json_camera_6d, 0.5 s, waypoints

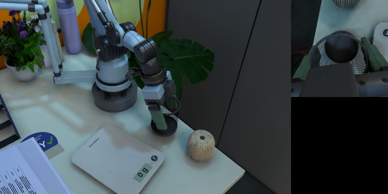R 63 51 808, 29 79 54, -40 62 -68, 82. Camera 1414, 1 -74 -67
{"arm": {"position": [0.063, 0.051, 0.808], "rotation": [0.870, 0.017, -0.493, -0.398, 0.617, -0.679], "gripper": 0.082}}

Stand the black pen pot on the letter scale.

{"arm": {"position": [-0.004, 0.066, 0.760], "rotation": [0.653, 0.221, -0.725, -0.725, 0.460, -0.513], "gripper": 0.078}}
